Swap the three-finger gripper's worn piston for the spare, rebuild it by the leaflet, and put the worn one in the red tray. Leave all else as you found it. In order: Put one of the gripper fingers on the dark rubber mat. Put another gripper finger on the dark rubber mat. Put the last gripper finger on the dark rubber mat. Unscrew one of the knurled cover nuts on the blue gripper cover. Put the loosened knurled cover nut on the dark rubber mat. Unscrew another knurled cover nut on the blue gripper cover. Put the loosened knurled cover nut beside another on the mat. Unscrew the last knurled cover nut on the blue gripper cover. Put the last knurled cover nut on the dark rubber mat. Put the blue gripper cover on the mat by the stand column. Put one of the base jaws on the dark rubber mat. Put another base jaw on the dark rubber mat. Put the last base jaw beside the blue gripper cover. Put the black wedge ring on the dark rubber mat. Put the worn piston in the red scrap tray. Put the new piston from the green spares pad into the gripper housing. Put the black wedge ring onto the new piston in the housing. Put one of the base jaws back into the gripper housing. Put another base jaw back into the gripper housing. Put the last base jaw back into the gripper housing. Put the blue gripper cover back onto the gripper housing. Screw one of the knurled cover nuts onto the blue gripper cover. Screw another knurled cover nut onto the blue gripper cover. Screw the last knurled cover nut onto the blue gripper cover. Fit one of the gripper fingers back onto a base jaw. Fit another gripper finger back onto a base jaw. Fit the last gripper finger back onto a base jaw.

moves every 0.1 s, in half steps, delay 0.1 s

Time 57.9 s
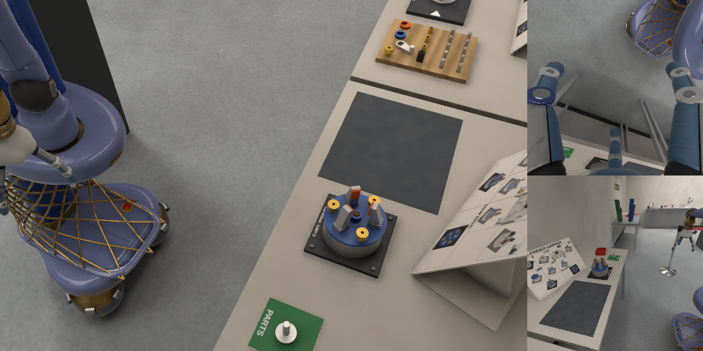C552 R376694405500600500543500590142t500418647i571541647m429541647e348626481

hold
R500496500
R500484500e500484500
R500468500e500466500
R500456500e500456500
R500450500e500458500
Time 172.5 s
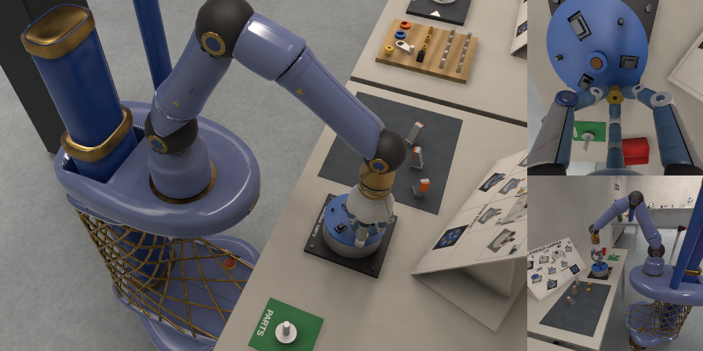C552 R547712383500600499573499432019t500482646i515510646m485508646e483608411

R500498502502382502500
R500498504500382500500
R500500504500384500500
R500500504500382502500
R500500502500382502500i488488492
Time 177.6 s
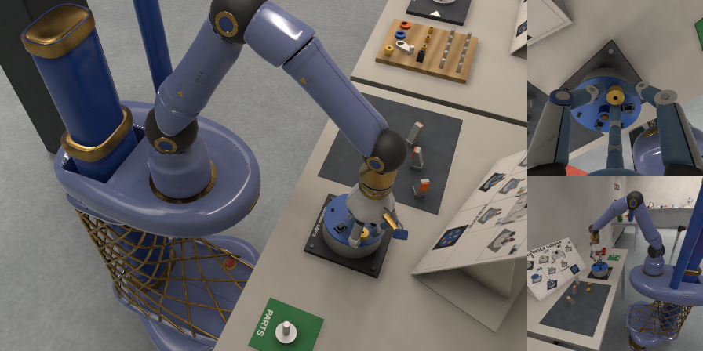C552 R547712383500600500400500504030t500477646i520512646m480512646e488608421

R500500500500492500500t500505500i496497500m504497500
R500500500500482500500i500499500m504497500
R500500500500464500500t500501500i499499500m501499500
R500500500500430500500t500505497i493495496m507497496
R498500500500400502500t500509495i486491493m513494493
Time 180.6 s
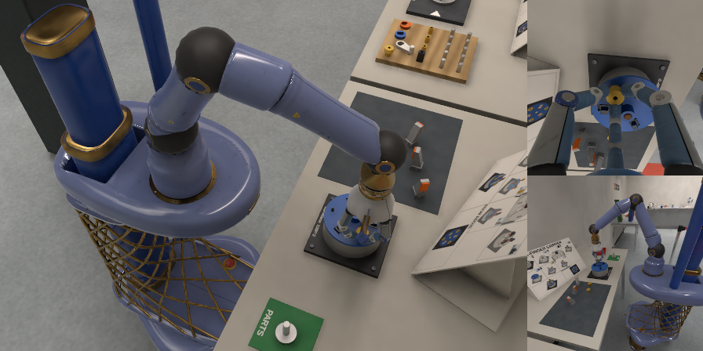C552 R547712383500600500431500572019t500482646i517508646m485509646e476611394

hold
R500498504500504500500t500506497i491497496m508496496
R500498504500508500500t500501500i499500500m501500500
R500498502500518500500t500499500i501500500m499501500
R500498502500536500500t500499500i501501500m499501500
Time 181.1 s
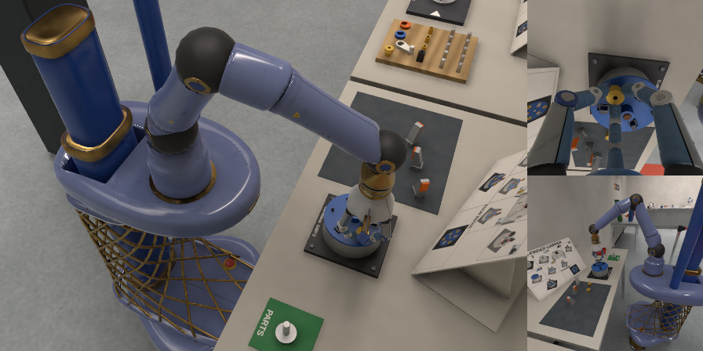C552 R547712383500600500435500576022t500481647i518508647m484509647e477610395

R500500502500572500500t500498499i501501499m498501499
R500500500500602500500t500498500i501502500m497501500
R500498500500614500500t500497500i502502500
R498498500500618500500t500498500m498501500
R498500500500618500500
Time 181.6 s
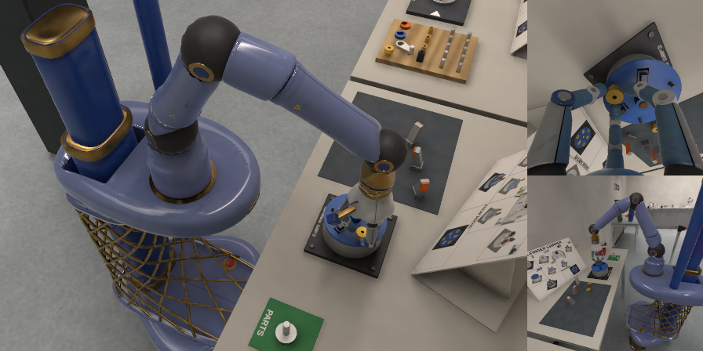C552 R547712383500600500520500598029t500477646i520511647m482511646e479609400

R500500500500618500500m498501500
R500500500500618500500i500501500
R500498500500616500500
R500498498500618500500
R500500498500618500500
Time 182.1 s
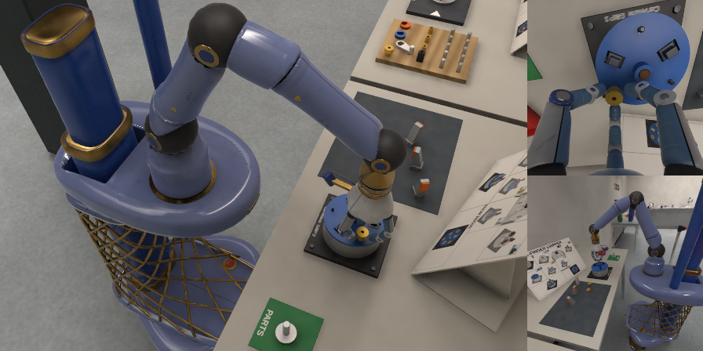C552 R547712383500600500594500535031t500477646i520512647m480512646e480608405

R500500500500616500500t500499500
R500500500500616500500
R500500500500618500500
R500500500498618500500
R500500500498618500500
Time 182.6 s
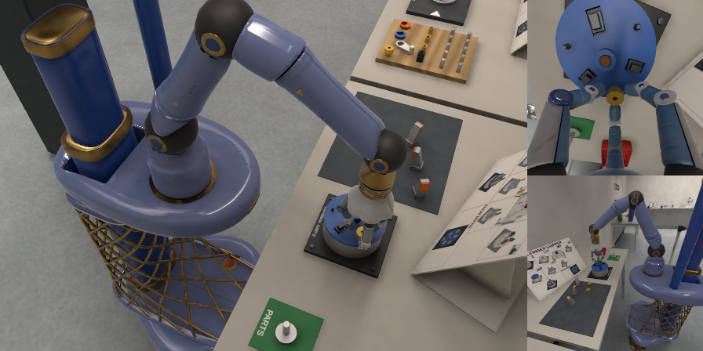C552 R547712383500600500573500431031t500476646i520512647m480512646e483607410

R498500500500618500500
R498500500500618500500
R500498500500616500500e504500510
R500498500500618498500
R500500498498618500500
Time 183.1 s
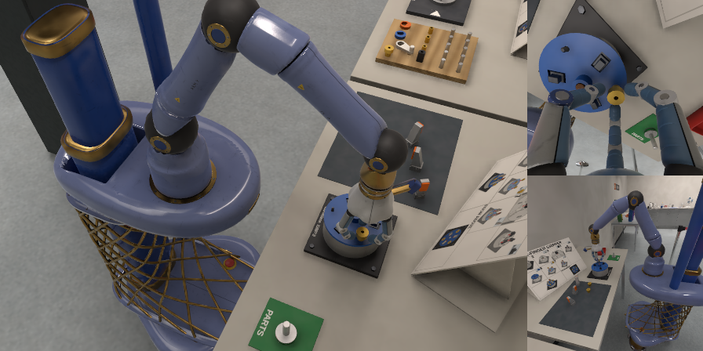C552 R547712383500600500471500404031t500476646i520512647m480512646e485608414

R500500500498618500500
R500500500500618500500
R498500500500618498500
R500500500498608500500
R500498500500568500500
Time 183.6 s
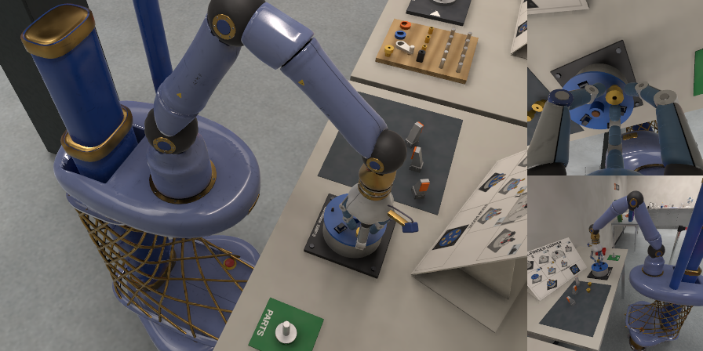C552 R547712383500600500400500494031t500476646i520512647m480512646e488608420

hold
R500500500
hold
hold
hold
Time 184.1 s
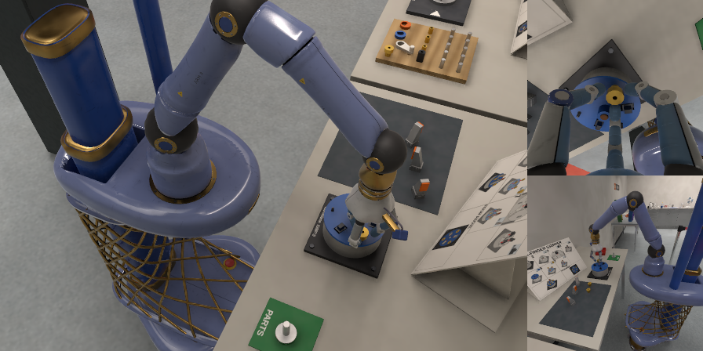C552 R547712383500600501400500504031t500476646i520512647m480512646e488608420

R500498500500498500500t500504500i496497500m504498500
R500498500500496500500
R500500500500496500500t500504500i496498500
R500500500500494500500t500504500i495498500m504498500
R500500500500482500500t500504501i499500500
R500500500500464500500t500499500m501499500
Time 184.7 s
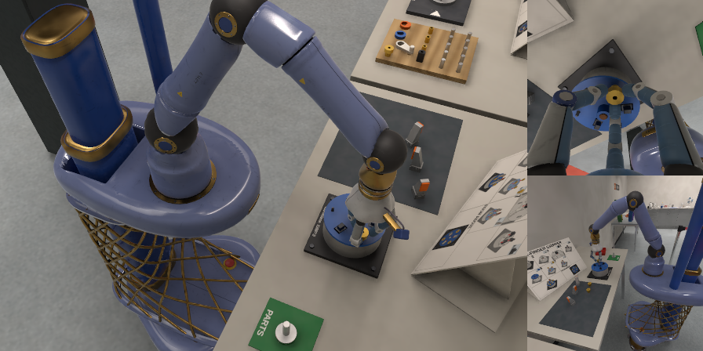C552 R547712383500600500400500500023t500480646i517510647m483510646e488608420

R500500500500430500500t500504498i493495496m506497497
R498500500500400500500t500508495i488492493m511495494
R498500500500386500500t500510495i486491492m513494493
R500498500500382500500t500510495i485490492m515495493
R500498500500382500500t500511495i484489491m516494492
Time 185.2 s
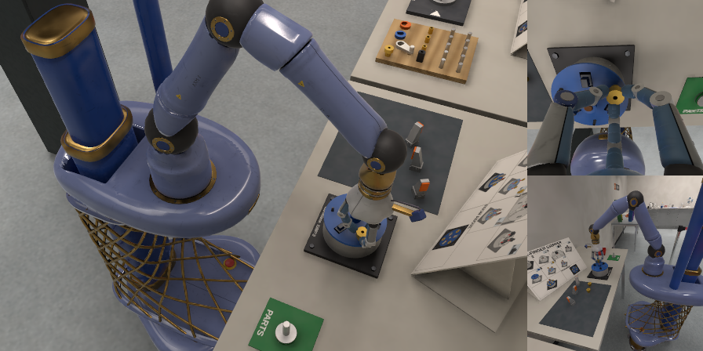C552 R547712383500600500425500434020t500482646i515510646m484507646e486608417

R500498500500382500500
R500498500500382500500m516495492
R500498500502384500500
R500498502502382500500
R502498502500384500500
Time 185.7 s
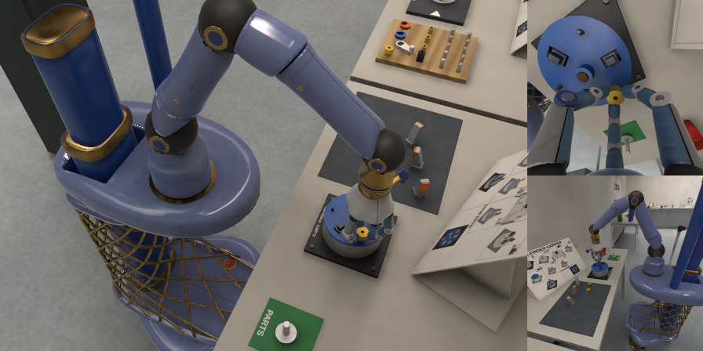C552 R547712383500600500526500403019t500483645i515510646m485507646e484607413

R502498502500384500500
R502498502500384500500
R500498502500382500500i485488491m517496491
R500498502500382500500
R500498502500384502500
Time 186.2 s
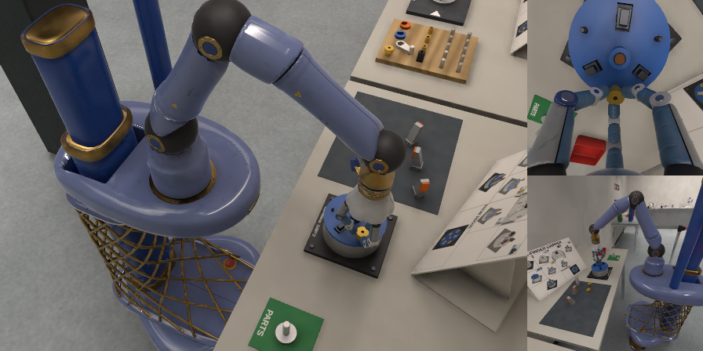C552 R547712383501600500598499481019t500483645i515510646m484507646e482607408

R500498504500382502500
R500498504500382500500
R500498504502384500500i486488491m518497492
R500498504500382502500e491506474
R500498504500384500500
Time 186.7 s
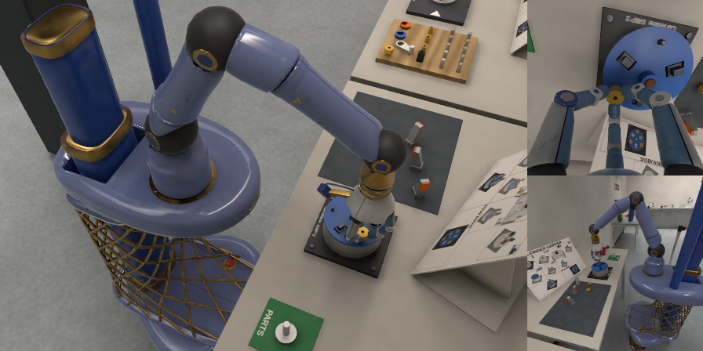C552 R547712383500600500561500579019t500482646i515509646m485507645e480608403

R498498504500382500500
R498498502500384500500
R498498502500384500500
R498498502500390500500
R498498502500432500500i483490491m515497493
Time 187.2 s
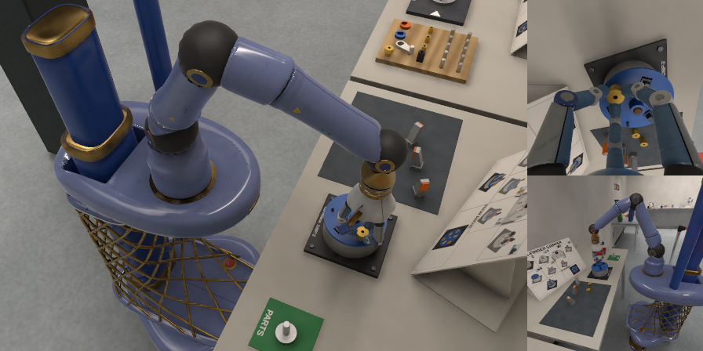C552 R548712383500600500456500590019t500482646i517508646m486508645e477610396

R498498500500476500500
Rt500509496i485492493m512498494
Rt500511495i483491491m514496493
Rt500509496i487493493m511497494
R498498502500502500500t500503499i495497498m504499498
R498498502500506500500t500499500i501500500m499500500
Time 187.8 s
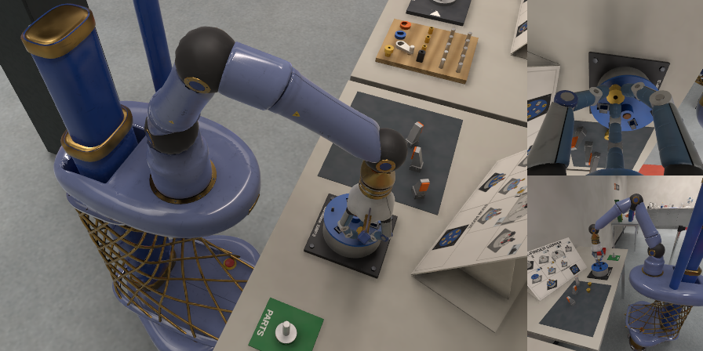C552 R547712383500600500431500573020t500482646i517508647m486508646e476610394

R500498500500518500500t500499500m499501500
R500498500500536500500t500499500i501501500m499501500
R498500500500570500500t500498500i502502500m498502500
R498500500500602500500
R500500500500614500500t500498500
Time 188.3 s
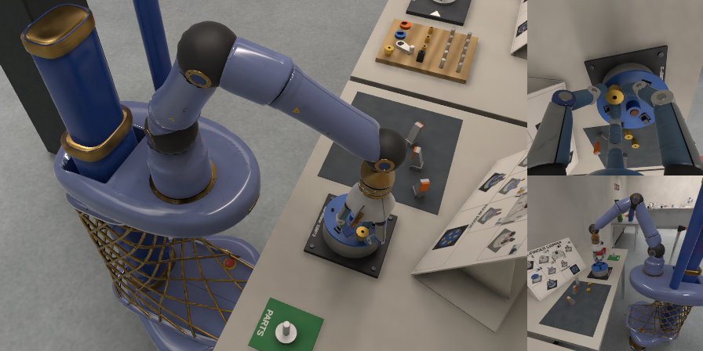C552 R547711383500600500466500594025t500478646i519509647m484510646e477610397

R502498500500618500500t500499500i502501500m498501500
R500498500500618500500t500500499
R500500500500616500500t500500499i501501500m498501501
R500500500500616500500t500499500m498501500
R500500498500618500500i499501500m498501501
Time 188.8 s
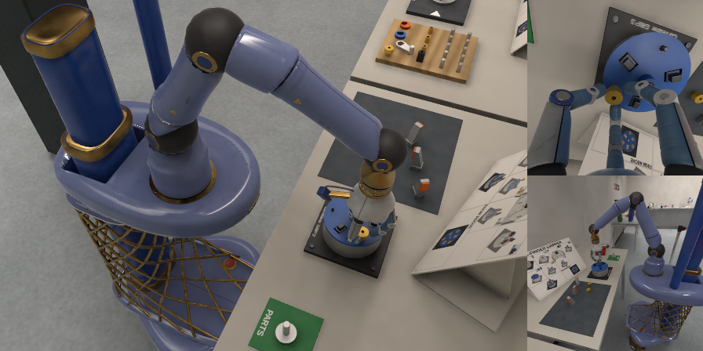C552 R547711383500600500569500572030t500478646i521511647m481511646e480608403

R498500500500618500500t500499501
R500498500500616500500
R500498500500618500500
R500500498500618500500
R500500500500616500500
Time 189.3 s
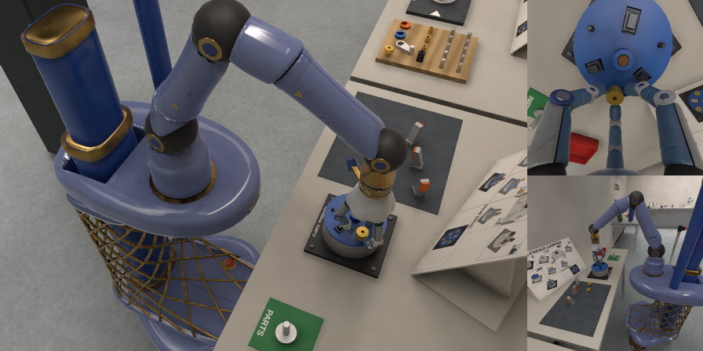C552 R547711383500600500595500469031t500476647i521512647m480512647e482608408

R500500500498618500500
R498500500498616500500
R498500500500618498500
R500498500500618498500
R500498500500618500500
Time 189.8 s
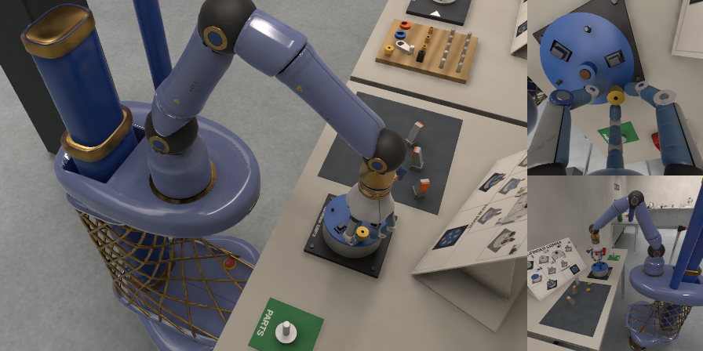C552 R547711383500600500503500400031t500476647i521512647m480512647e484607414

R500500500500618500500
R500500500498618500500
R500500500498616500500e506500512
R500500500500618500500
R500500498500618500500
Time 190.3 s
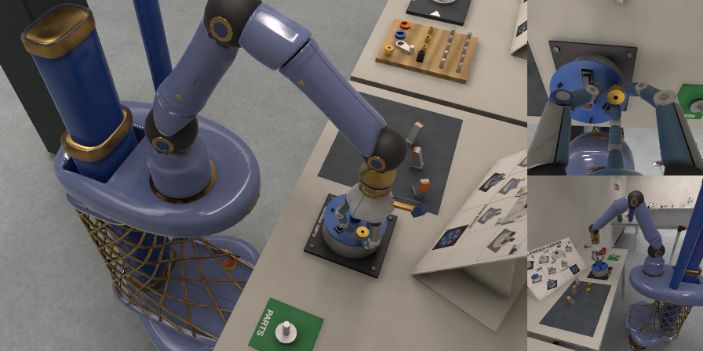C552 R547711383500600500417500444031t500476647i521512647m480512647e486608417

R500500500500608500500
R500500500498566500500
R500498500498524500500
hold
hold
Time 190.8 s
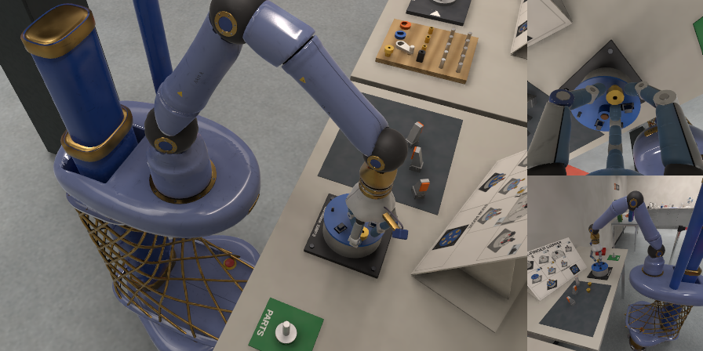C552 R547711383500600500400500505031t500476647i521512647m480512647e488608421

R498500500500496500500t500503500i497498500m503498500
R498500500500494500500t500505500i495497500m505497500
R500500500500494500500t500505500i495497500
R500500500500494500500t500502500i495497500m505497500
R500500500500482500500t500499500m505497500
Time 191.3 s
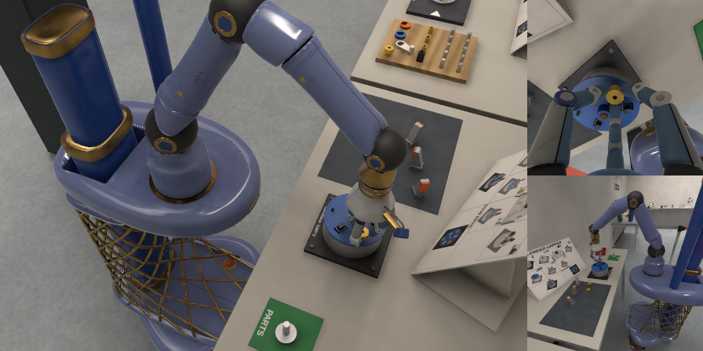C552 R547711383500600500400500501023t500480647i517510647m483510647e487608421

R500500500500464500500t500504498i495497497m505497497
R500500500502430500500t500510496i489494494m511494494
R500500500502400500500t500514494i483490490m516491490
R500500500500386500500i483489490m517492490
R500498500500382500500
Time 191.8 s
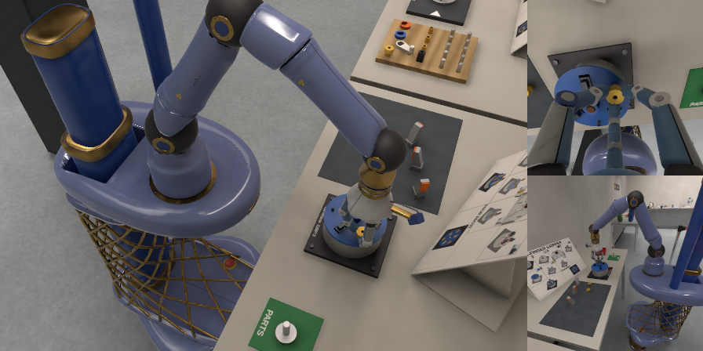C552 R547711383500600500424500434019t500482646i515510647m485507646e486607417

R500498500500382502500i484488490
R500498500500382502500m517493491
R502498502502382500500
R502498502502384500500
R500498502500382500500
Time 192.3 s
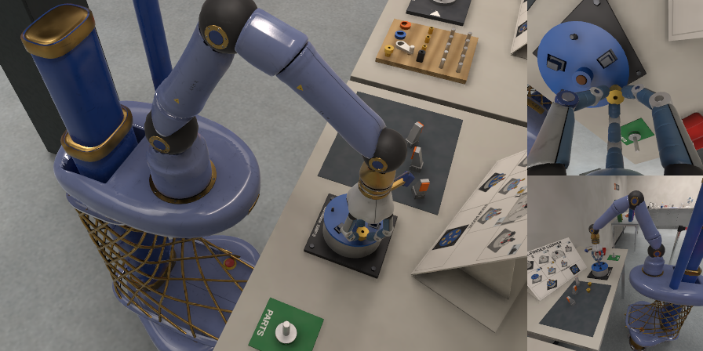C552 R547711383500600500515500401019t500483646i515510647m485507646e484607414

R500498502500384500500
R500498502502384502500
R500498502502382502500m518494491
R500498504500382502500
R500498504500382500500
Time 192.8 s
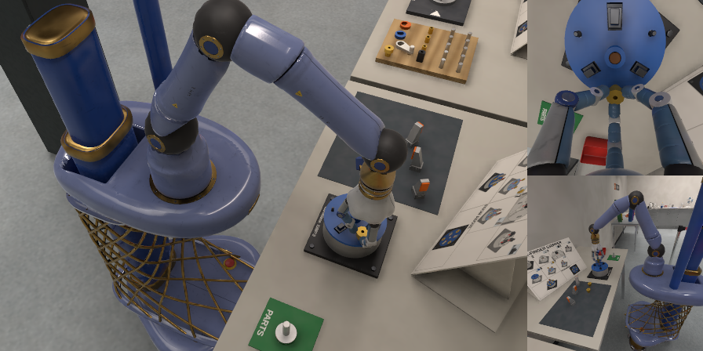C552 R547711383500600500595500470019t500483646i514510647m485508647e482607409

R500498504502384500500
R500498504500384502500
R498498504500384502500
R498498504502384500500
R498498502502382500500i485488491m518495491
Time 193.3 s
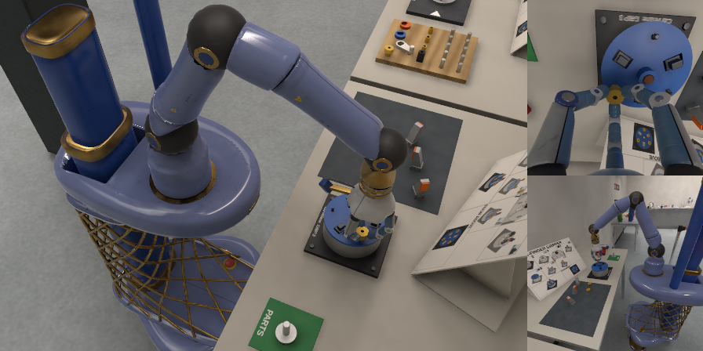C552 R547711383500600500561500579019t500482646i515510647m485508646e479608403

R498500502500382500500
R500498502500384500500
R498498502500384500500e489508472
R498496502500382500500i483490490m516494492
R500496500500392500500
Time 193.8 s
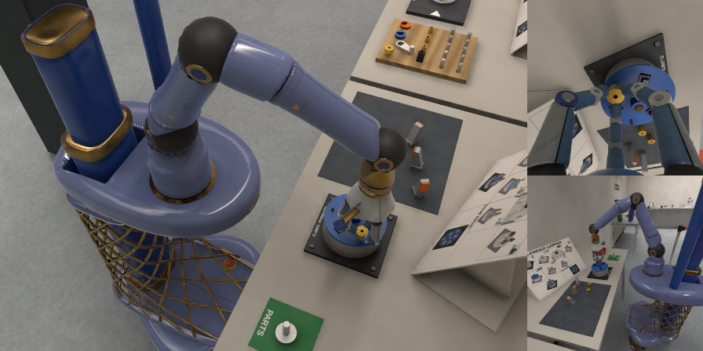C552 R547711383500600500455500589019t500482646i517509647m487509646e476609397

R500496500500434500500
R500498500500476500500i481491489m514494492
hold
hold
R500474502
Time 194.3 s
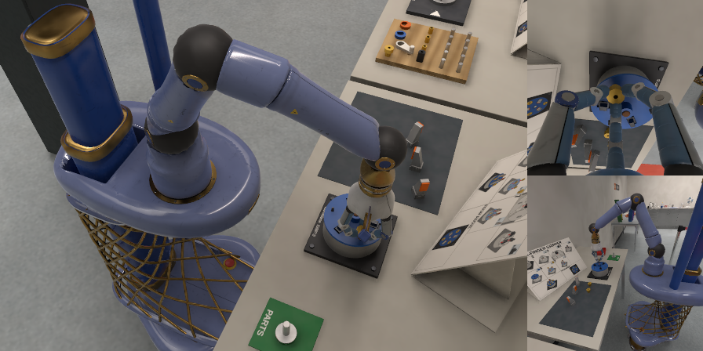C552 R547710383500600500431500572019t500482646i516509647m487509646e476610395

R502450508500506500500
R511448538500520502500
R522460573500534502500
R532484599500546502500
R533506613502552502500i481492490m514493493
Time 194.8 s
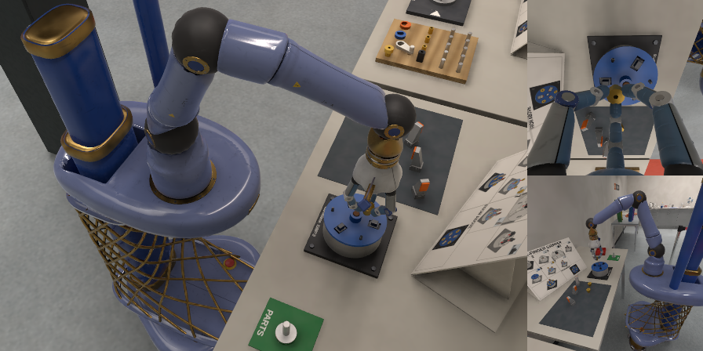C552 R551700394500600500445500584019t500482646i516509647m487509646e475607401

R537522619502554502500
R537530619500556502500
R535534617500556502500
R533538617502554502500i481490489m515494492
R533542613502552500500
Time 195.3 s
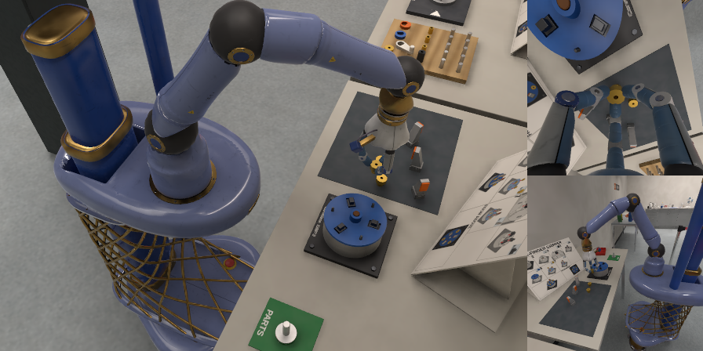C552 R560707427497600500494500600019t500483646i516510647m486508646e488610410

R533548613500554500500
R533552611500552502500
R531554603500548502500
R524554577500538500500
R515550548500524498500
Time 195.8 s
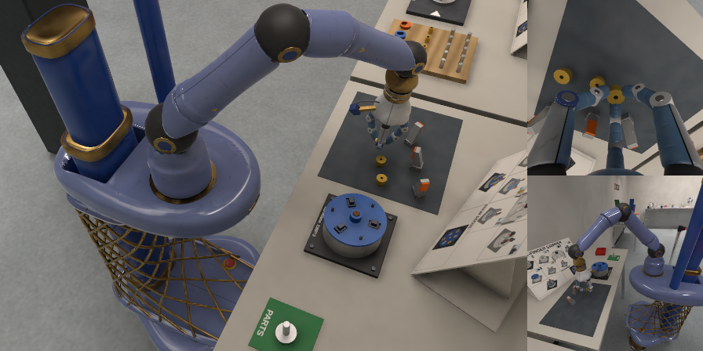C552 R569721456495600501540501592019t500483646i515510647m486509646e505620424

R507538522
R502522504
R500510498502502500500
hold
hold
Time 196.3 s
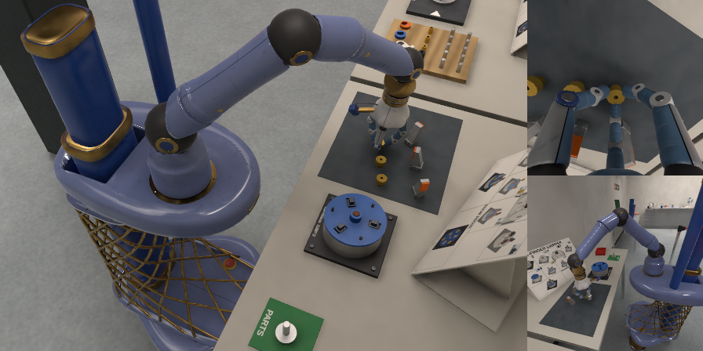C552 R571729461495600502547501588019t500483646i515510647m486509646e510626428

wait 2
Rt500508496i486493492m512496494
Rt500503499i495497498m504499498
Rt500499500i501500500m499500500
Rt500498500i501500500m499500500
R500498500500502500500t500498500i501501500m499501500
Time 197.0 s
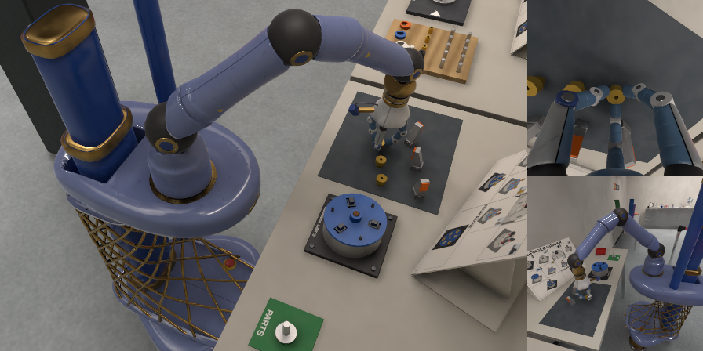C552 R571729461495600502547501588021t500482646i516511647m485509647e510626428

R500496500t500498500i501501500m498501500
R500480500t500495500i505503500m494504500
R498464496t500490500i508504499m491505500
R492458480498504498500t500492500
R485456462498508498500m495503500
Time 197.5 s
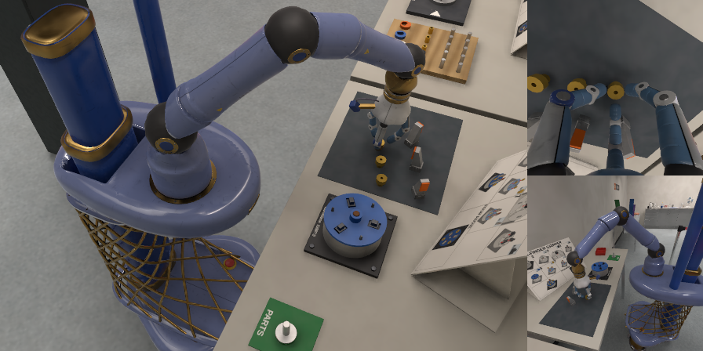C552 R571725460495600502548500588033t500476646i521514647m479512647e509624428

R474458435500512500500t500498500i502500500
R466462411500516500500
R462466401498518500500
R461470397498520500500
R461476397498520500500
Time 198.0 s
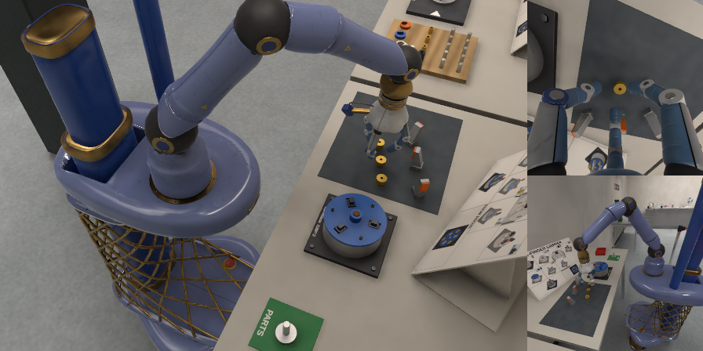C552 R562713439498600501560500580044t500470646i526515646m474515647e492611419

R461480397498520500500
R459482397498520500500
R459484397498520500500
R460490399498518500500
R464496403498518500500
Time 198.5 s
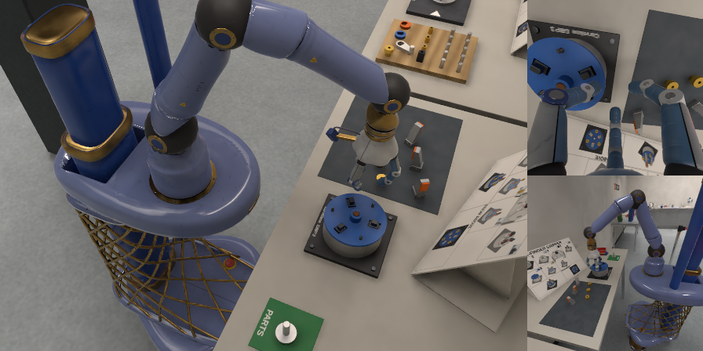C552 R552708413499600501573500568044t500470646i526515646m474515647e482606415

R472504427498514500500
R481510452498508500500
R491508478498504500500
hold
hold
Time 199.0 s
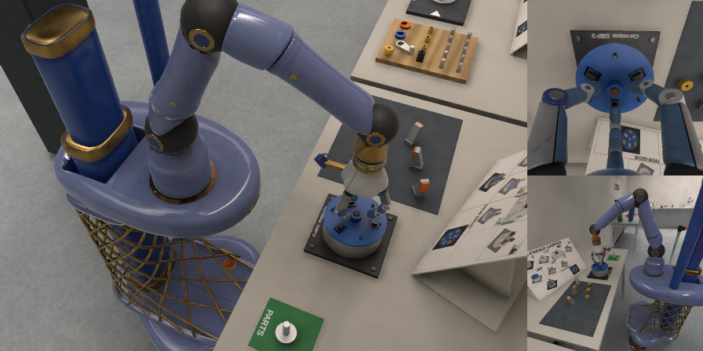C552 R546709396500600500580500560044t500470646i526515646m474515647e477605411

R500498500
hold
hold
R502508500t500504500i496498500m505497500
R502514500
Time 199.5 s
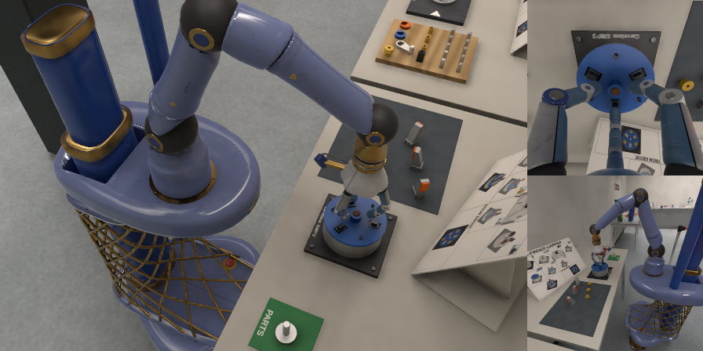C552 R546710396500600500580500560042t500471646i525515647m475515647e478605411

R500516500t500504500i496498500
R500516500t500504501i496497500m505497500
R502516500t500504500i496497500m505497500
R500514500t500504500i496497500
R500508500t500505500i496498500m505497500
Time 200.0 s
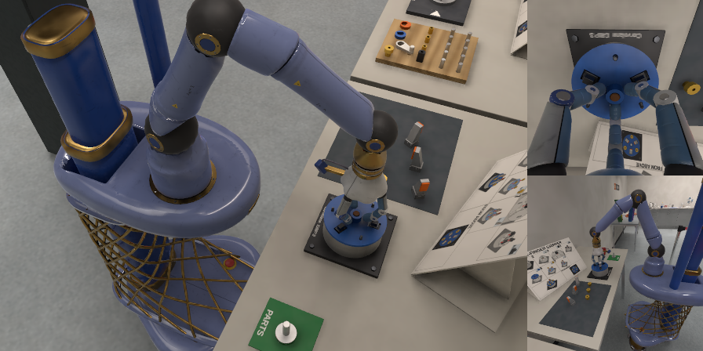C552 R546714396500600500580500560027t500477646i519511647m482510647e480606410

Rt500505500i496498500m505497500
Rt500505500i496498500m500499499
Rt500501500i498499500
Rt500508497i490494495m512493494
Rt500514493i483490490m521488489
Ri483490489
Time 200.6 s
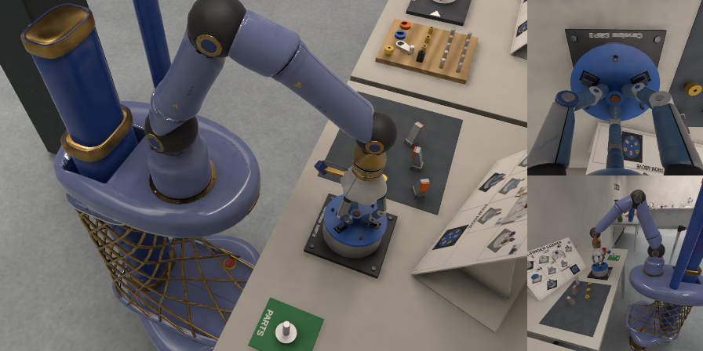C552 R546715396500600500580500560020t500482647i516509647m484509646e480606410

Rt500515493i482490489m520489489
R498496500
R498480500
R500460500t500514493
R500448500
R502448504
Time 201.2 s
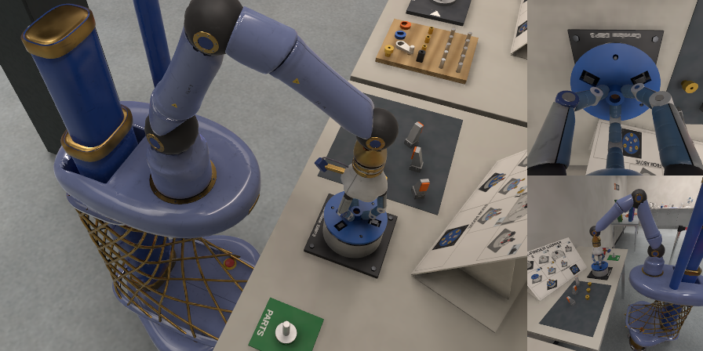C552 R546711396500600500580500560019t500482646i515509646m485509646e478605411

R507460524
R517476552t500517491i480488487m521487487
R526492583t500519490i477487485m524486485
R531502603t500520488i475486482m526485482
R533508611i475486483
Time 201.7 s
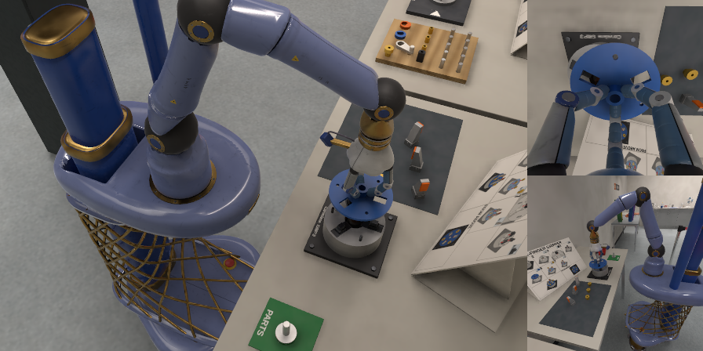C552 R550702410500600499580501560018t500482646i515509646m486509646e478604417

R533512611t500520489
R533514611
R533516613
R533520613
R533522609
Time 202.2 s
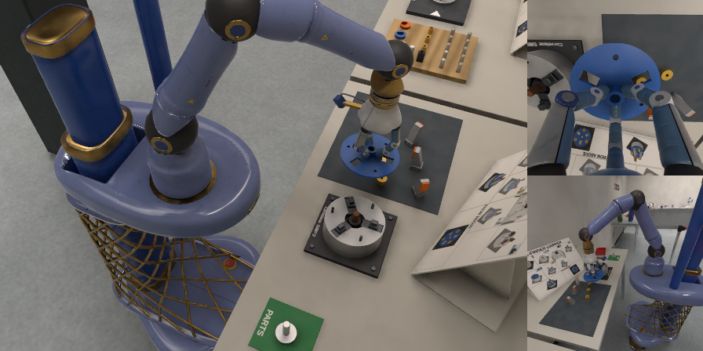C552 R558706437499600499580501560018t500483646i515509646m486509646e487608422

R531524609
R531526609
R533530609
R533534607
R531540605
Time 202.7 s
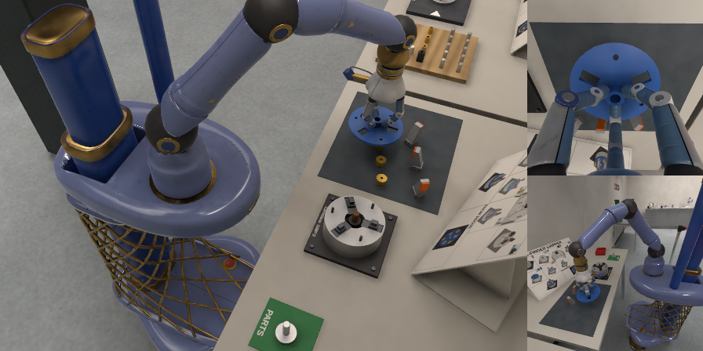C552 R567713467499600499580501560018t500483646i515509646m486509646e502618433

R530546599
R522552575502498498500
R515554546
R508538518
R504522504
